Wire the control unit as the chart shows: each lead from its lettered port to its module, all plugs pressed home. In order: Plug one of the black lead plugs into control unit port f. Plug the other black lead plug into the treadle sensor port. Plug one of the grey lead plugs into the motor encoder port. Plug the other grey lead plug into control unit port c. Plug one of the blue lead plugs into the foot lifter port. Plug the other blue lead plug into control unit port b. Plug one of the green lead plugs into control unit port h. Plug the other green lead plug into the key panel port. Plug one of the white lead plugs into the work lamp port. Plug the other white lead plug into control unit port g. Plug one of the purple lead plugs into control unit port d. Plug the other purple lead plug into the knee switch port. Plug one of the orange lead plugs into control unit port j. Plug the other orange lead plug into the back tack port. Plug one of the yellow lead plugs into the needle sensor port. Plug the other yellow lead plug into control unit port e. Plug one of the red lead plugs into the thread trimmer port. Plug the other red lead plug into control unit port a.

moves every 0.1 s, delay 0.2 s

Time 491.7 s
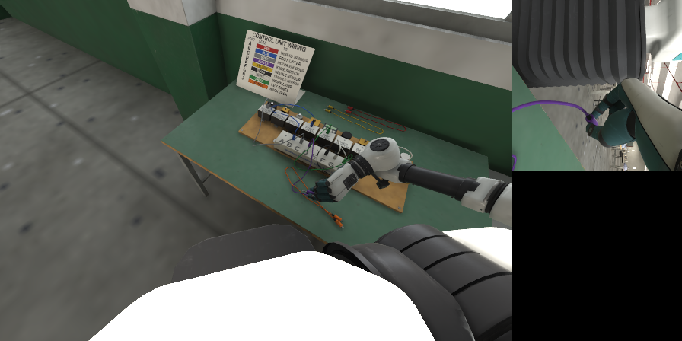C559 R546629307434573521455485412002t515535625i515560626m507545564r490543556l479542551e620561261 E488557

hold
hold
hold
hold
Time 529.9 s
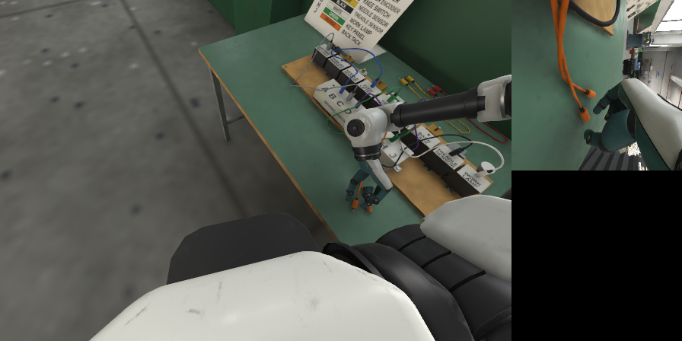C566 R578623280467572439588500453016t515525624i515569626m506543574r490540566l479540559e605525289 E488557

hold
hold
R499499498
R498500498
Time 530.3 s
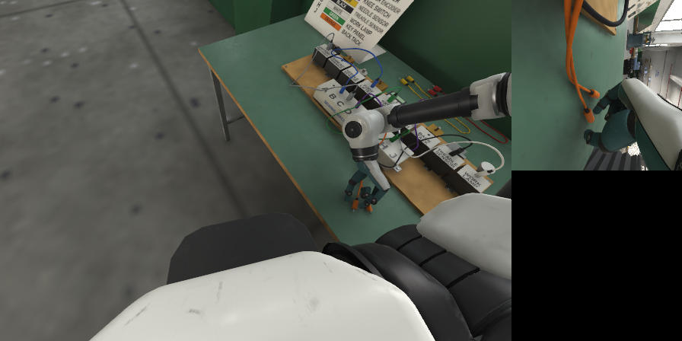C566 R578624280467572439588501453016t515525624i515569626m506543574r490540566l479540559e605525289 E488557

R498500499
R499500502
R499500502
R496501499
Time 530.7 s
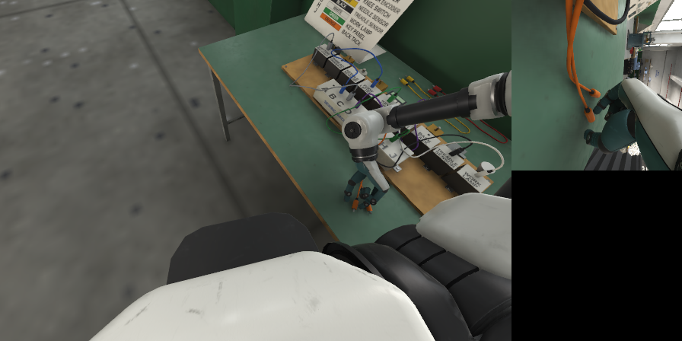C566 R577624280467572439588500453016t515525624i515569626m506543574r490540566l479540559e604525290 E488557

R495501498
R497501501
R498502503
R498503501
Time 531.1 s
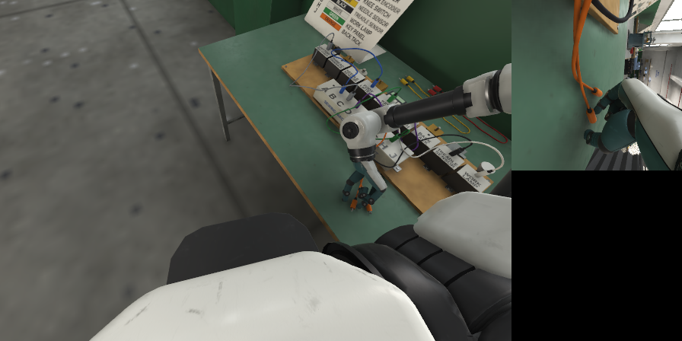C566 R576625280467572439588500453016t515525624i515569626m506543574r490540566l479540559e602525292 E488557

R497502499
R498501499
R498501499
Rt501499500
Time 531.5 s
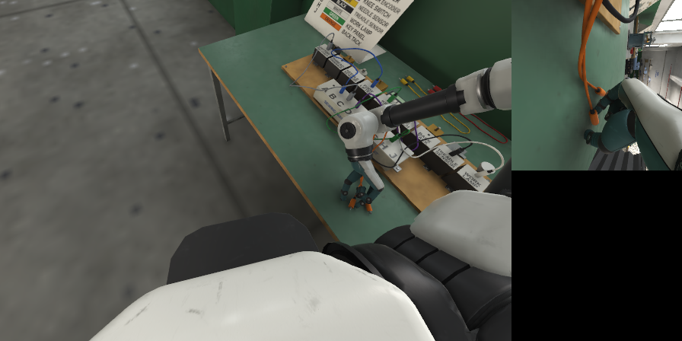C566 R576626281467572439588500453016t514525624i514570626m506543574r490540566l479540559e600525294 E488557

Ri501499499
Rt502499500
Ri501498499
hold
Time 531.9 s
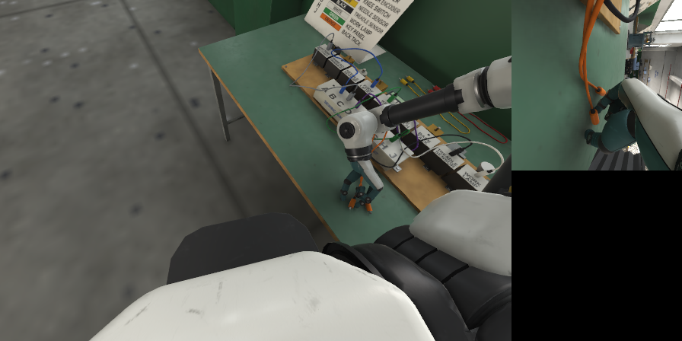C566 R576627281467572439588500453016t514526624i514570625m506543574r490540566l479540559e600525295 E488557

Rt501502500i501497500
Rt502507499i502493499m500500498r500500498l500500499
R499500499t502513497i502487497m500500497r500500497l500500497
Rt503515496i503484496m500500497
Rt502512497i502486497m500500497r500500497
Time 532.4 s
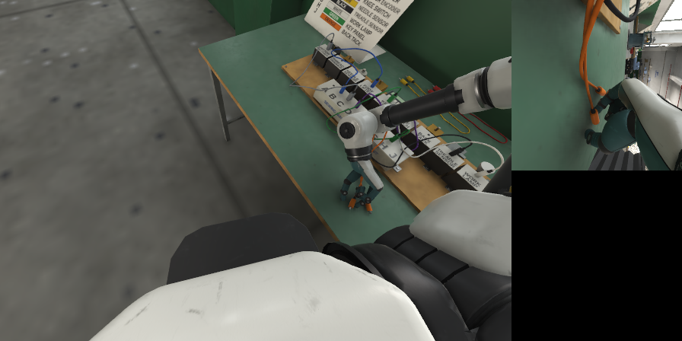C566 R576627281467572439588500453013t514529624i515569625m507543573r490540565l479540559e600525295 E488557

R499499499t501508498m500500497r500500497l501501498
Ri502490497m500500497l501501498
Rt501509498i502489497m500500497r500500497l501501498
Rm500500497l500500498
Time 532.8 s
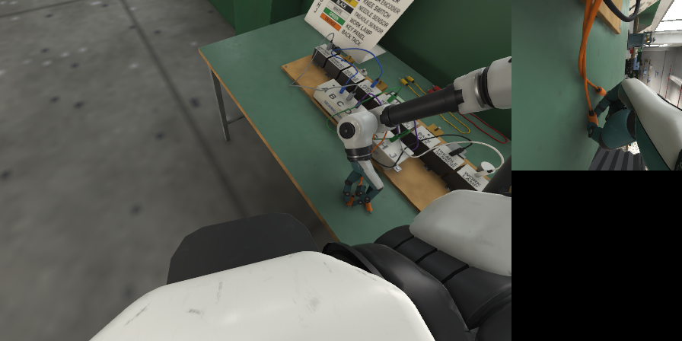C566 R576627281467572439588500453001t515537622i516561624m507543569r490540561l479540555e600525295 E488557

Ri502488497m500500497r500501497l500500498
Rt501510497m500500497l500500498
Ri502487496r500501498l500501498
Rt502511497m500501498
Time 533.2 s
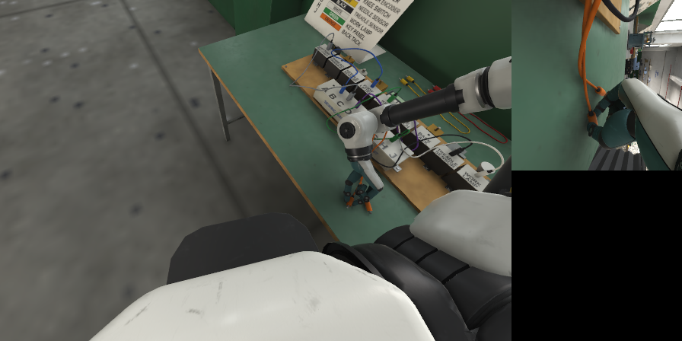C566 R576626281467572439588500453000t515537623i516561624m507543566r490541558l479541553e600524294 E488557

Rr499501499
hold
Rt502512496i502486496m500501499r500501499
hold
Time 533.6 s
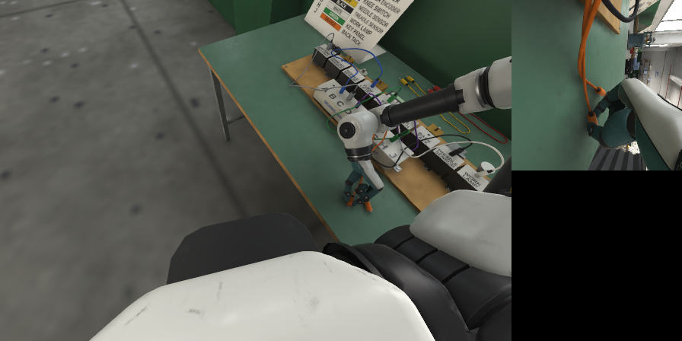C566 R576626281467572439588500453001t515537623i516560625m507545563r490542557l478542551e600524294 E488557

hold
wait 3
R499498498
hold
R498497498
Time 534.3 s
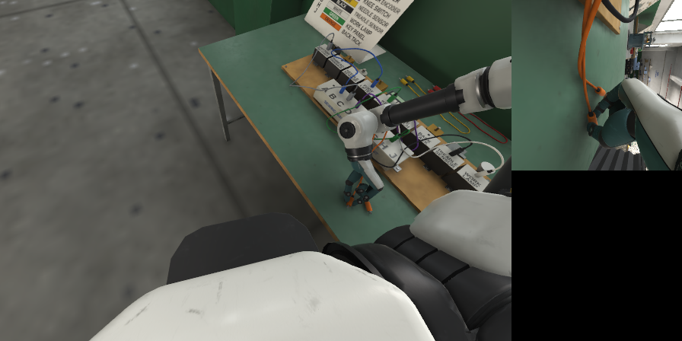C566 R576626281467572439588500453001t515537623i516560625m507545562r490542556l478542551e600524294 E488557

R499495499t501507498i501491497r499501499
R500487500501501499500t501503499i501495498
R503481502502502497500m500500501r500501500
R506478505506503493500i501496499r500500501
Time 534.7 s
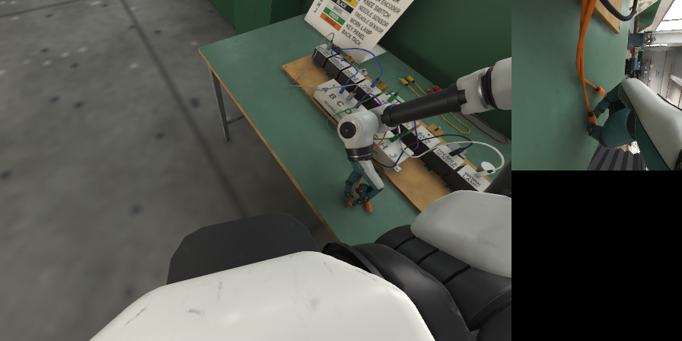C566 R576624281467572439588500453002t515536624i516560625m507545562r490543556l478542551e602524292 E488557

R509481508509503489500t501506498i501495499
R510486510511504486500
R511491511511505485500t500505499i500495499
R511494511512505485500
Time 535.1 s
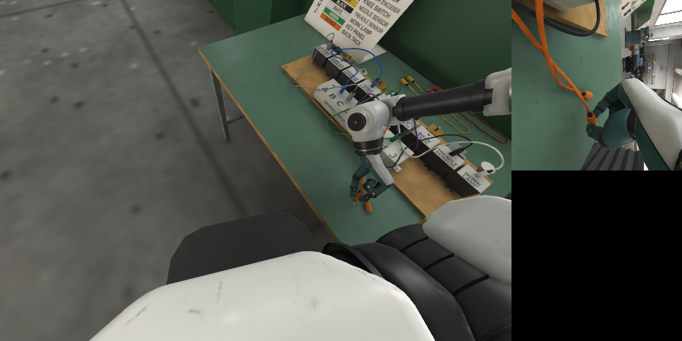C566 R579618284473581448586496449002t515536623i516560625m507545563r490543557l478542551e607522285 E488557

R512496511513505485500t500505499i500494498
R511497509513506486500t501506498
R510498507513506486500
R508497505514505487500
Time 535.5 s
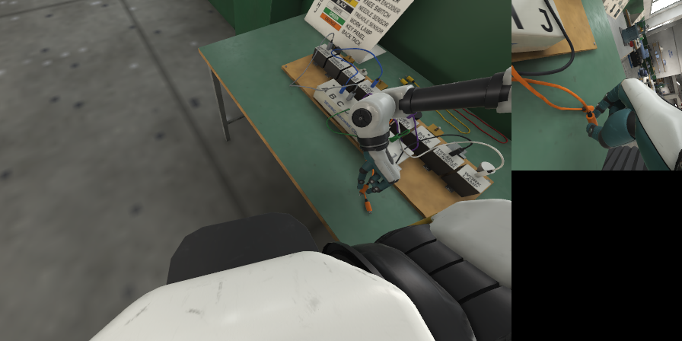C566 R584617290488593464580488441002t515536624i516560625m507545563r490543557l478542551e608521282 E488557

R507495503515505487500
R506493501515505487500
R506492500515505487500
R507489502515504487500
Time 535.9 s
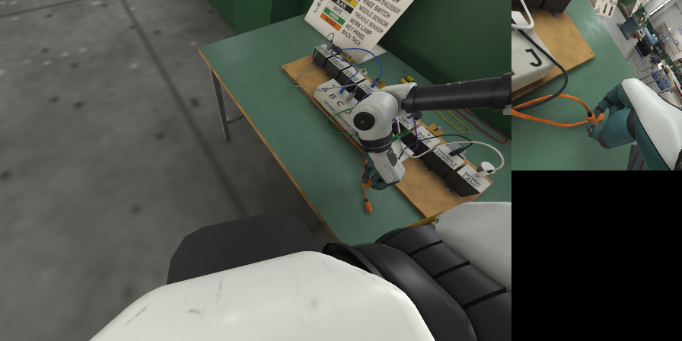C566 R589616293503599483573486433002t515536623i516560625m507545563r490543557l478542551e611522278 E488557

R509487505515503487500
R512484509515503487500
R514483513514504486500
R515481516514505486500
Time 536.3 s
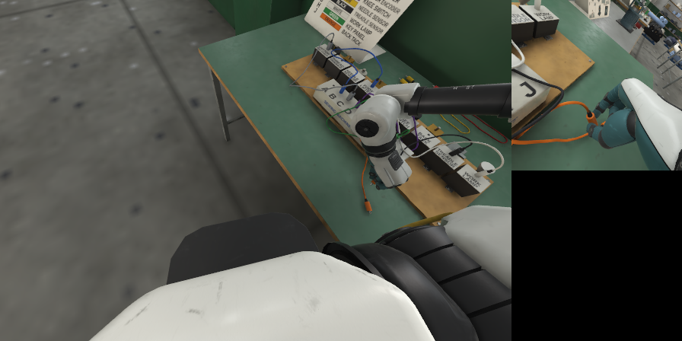C566 R593612295520598503567489426002t515536623i516560625m507545563r490543557l478542551e614524274 E488557

R516480518514505486500
R517480518514505487500
R518481518514505487500m500500501
R518483517514505487500
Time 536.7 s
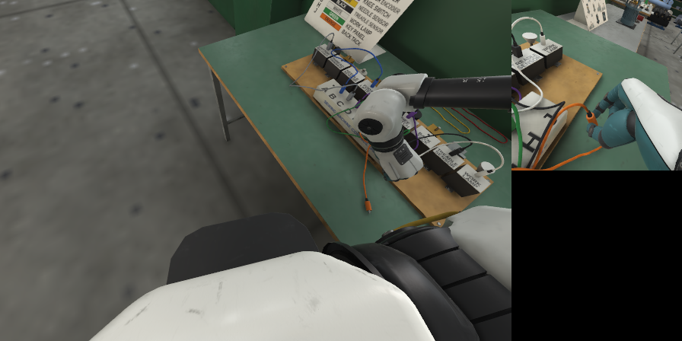C566 R600605303539590520560492420002t515536623i516560625m507545563r490543557l478542551e613521274 E488557

R516486517514504487500
R514494515512504488500
R511501513510503490500
R506509508507502494500
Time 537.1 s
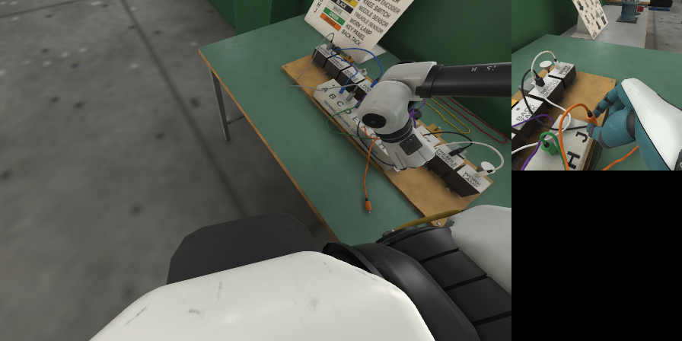C566 R608599310555576533553498416002t515536623i516560625m507545564r490543557l478542551e609515278 E488557

R502512503t501506499
R500509500
R499502499
hold
